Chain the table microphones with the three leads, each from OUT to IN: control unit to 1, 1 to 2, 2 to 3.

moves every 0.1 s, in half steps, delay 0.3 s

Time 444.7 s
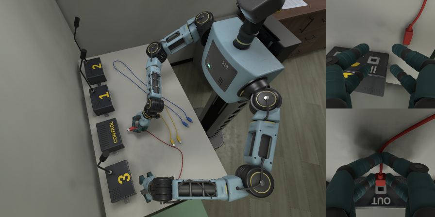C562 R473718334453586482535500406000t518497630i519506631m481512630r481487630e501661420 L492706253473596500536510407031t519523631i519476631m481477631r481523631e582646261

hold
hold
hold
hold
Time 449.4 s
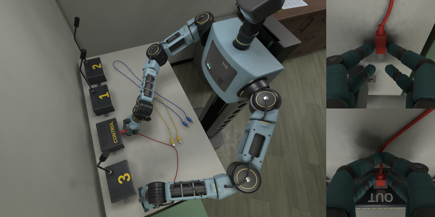C562 R461717329455588483536500407000t518497630i519506631m481512630r481487630e501658414 L490720246476597491535500406015t519515631i519484631m481486631r481514631e577649264

Li500499500m500505500r500495500
Lm500505500r500495500
Lt500492497i500513495m500511495r500488494
Lt500474486i500537476m500534474r500466473
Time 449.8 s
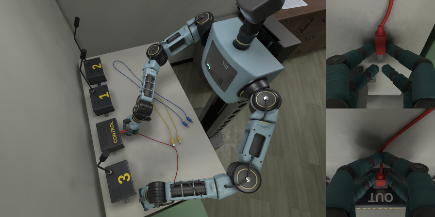C562 R461717329455588483536500407000t518497630i519506631m481512630r481487630e501658414 L490720246476597491535500406013t519514631i519485631m481491631r481508631e577649264

Lt500463473i500549452m500546449r500454448
Lt500461468i500550443m500547440r500454440
hold
Lt500463470
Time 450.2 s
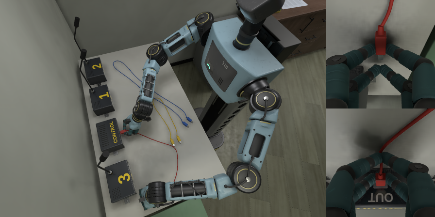C562 R461717329455588483536500407000t518497630i519506631m481512630r481487630e501658414 L490720246476597491535500406007t519511630i519488630m481495630r481504630e577649264

L501496504
L501494504
hold
hold
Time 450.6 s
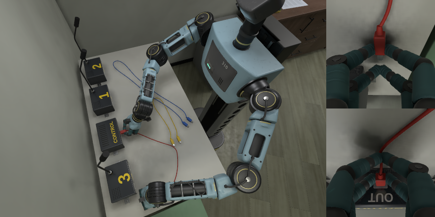C562 R461717329455588483536500407000t518497630i519506631m481512630r481487630e501658414 L490720246476597491535500406006t519510629i519488630m481495630r481504630e577649264

hold
hold
Rt500535469i500453445m500451450r500549451
Rt500516487i500469475m500467477r500533478 L501490502
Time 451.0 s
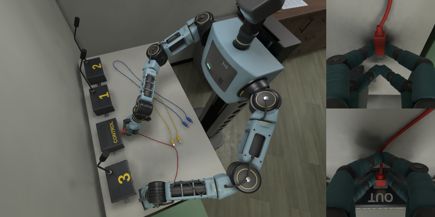C562 R461717329455588483536500407000t518497630i519506631m481512630r481487630e501658414 L490720246476597491535500406006t519510629i519488630m481495630r481504630e577649264

R502496506t500489500i500504497m500499498r500502498 L501464504
R502494506t500478502i500519501m500512501r500488501 L500436513503500500500
R502490503t500476502i500522501m500513500r500486501 L495420542512500503500
R502482503t500481502i500517502m500513501r500487501 L490424577522500505500
R501462502t500495500i500507500m500505500r500495500 L483444611533500509500
R502440503499500498500t500501500i500501500e485472504 L480464633540500512500
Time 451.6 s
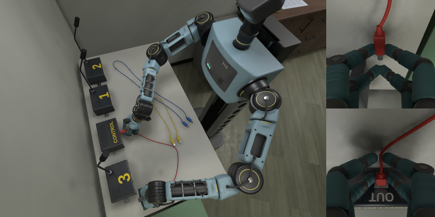C562 R461717330455588483535500406024t518479631i519519631m481521631r481479631e501658414 L489712248475597493535502406006t519510629i519488630m481495630r481504630e578647263

R509416508495500497500t500503500m500498500r500501500 L478478645544500514500t499464471i500550442
R522408518488500494500 L477482651544500514500e495516507
R549422545469500486500m500499500 L477484654545500515500e493518508
R578444573451500480500 L476486657545500515500
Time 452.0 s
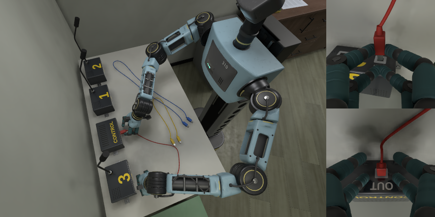C562 R462709330455588482535499406036t518474631i519525631m481526631r481474631e499655415 L486705267470595511535521409006t519510629i519488630m481495630r481504630e579647262

R602464593436502474500 L476488657545500515500
R611474601432502475500 L476486657544498516500
R605482590437502479500 L478486655545498518500
R588486573446500484500 L478488653545498518500
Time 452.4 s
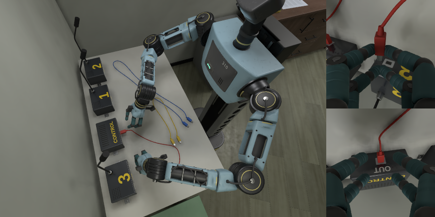C562 R472698338463585463534475409035t518474631i519525631m481525631r481475631e497657435 L482703291462587532532545417006t517510628i519488630m481495630r481504630e579650264

R559490545466500489500 L478488653546500520500
R531494524 L476488650543500519500e479546535
R513498510492498496500 L479490637539498517500e479542535
L482492616534498517500t502464472i500550441
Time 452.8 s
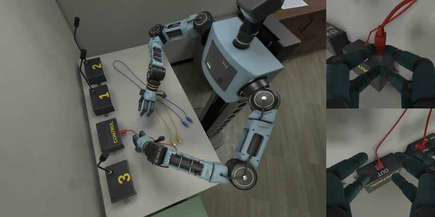C562 R486696350470573438530446421034t518474631i519525631m481525631r481475631e505661460 L477700316454573551528566430006t517510628i519488630m481495630r481504630e576657267

L489494580524498511500
L498496545513500507500
hold
hold
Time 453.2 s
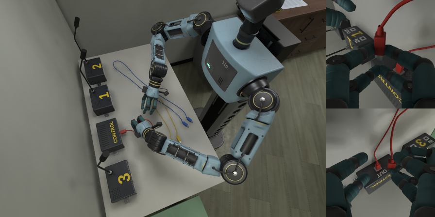C562 R488695351472571436529443424034t518474631i519525631m481525631r481475631e506661463 L474699336448558563522580445006t519510628i519488630m481495630r481504630e574663272

Lt498464472
hold
hold
hold
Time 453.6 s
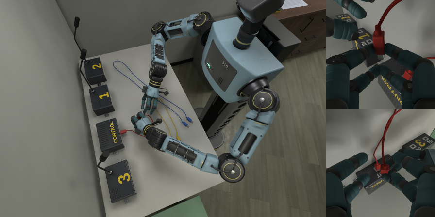C562 R488695351472571436529443424034t518474631i519525631m481525631r481475631e506661463 L474698338448555565521582446006t520510628i519488630m481495630r481504630e573664273

R500500497 L502500499
L502502499
hold
hold
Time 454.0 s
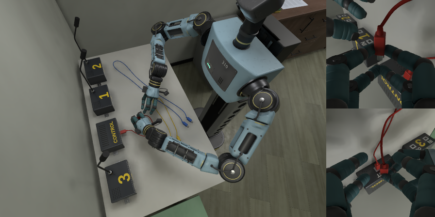C562 R488695351472571436529443424034t518474631i519525631m481525631r481475631e506661463 L474698338448555565521582446006t518510628i519488630m481495630r481504630e574664273

hold
R502502496494500499500t500505500i500495500m500495500r500505500
R500506490489498499500
R496512482483498498500t500505500i500495500m500495500r500505500
R494518477485498497500t500505500i500495500m500495500r500505500
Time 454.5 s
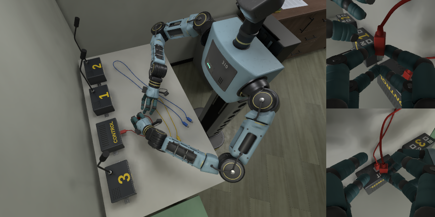C562 R487696351472571436529442424034t518475631i519525631m481525631r481475631e506661462 L474699338448555565521582447006t518510628i519488630m481495630r481504630e574664273

R492524471489498499500t500505500i500495500m500495500r500505500 Lt501464473i500550440
R492526471t500505500i500495500m500495500r500505500
R495520478t500505500i500495500m500495500r500505500
R498510488t500505500i500495500m500495500r500505500
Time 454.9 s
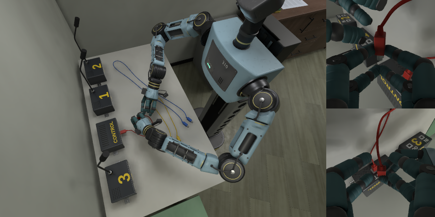C562 R487698347473566430529436429021t518482631i519519631m481519631r481481631e507664462 L474699338448555565521582446006t518510628i519488630m481495630r481504630e574664273

Rt500505500i500495500m500499500r500499500
Rt500505500i500495500m500501500r500499500
Rt500505500i500495500
Rt500505500i500495500
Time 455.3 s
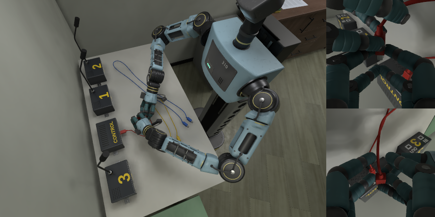C562 R485701344474565429530435430009t518488631i519513631m481515631r481485631e507665459 L474699338448555565521582446006t519510629i519488630m481495630r481504630e574664273

Rt500506500i500495500m500499500
Rt500506500i500494500
Rt500502499i500493499
Rt500513494i500482492m500484494r500516494
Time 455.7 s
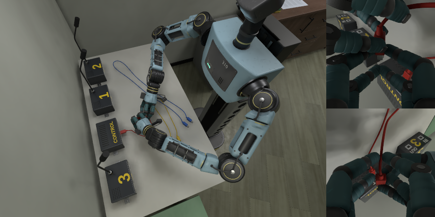C562 R485701344474565429530435430001t518492632i519509632m481516632r481484631e507665459 L474699338448555565520582446006t519510629i519488630m481495630r481504630e574664273

Rt501530480i500460469m500460474r500540475
Rt501542464i500450442m500449449r500551450
Rt500544458i500449432m500448440r500551441 L502498499t500478487i500538472m500534472r500466472
Rt500543459i500450434r500551442 Lt500498499i500504498m500504498r500496498
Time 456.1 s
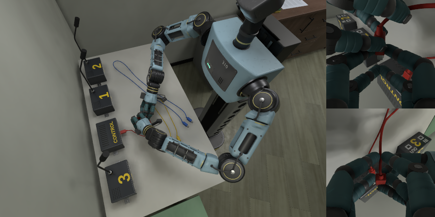C562 R485701344474565429530435430000t518492633i519508633m481514631r481487631e507665459 L474699338448555565520582446006t519510629i519488630m481495630r481504630e574664273

Rt500540462i500452437m500449441 L503496498t500502500i500498500m500498500r500502500
L505494496t500503500i500496500m500496500r500504500
L513486487t500509501i500492500m500487500r500513500
L528474470t500514501i500489500m500486500r500515500
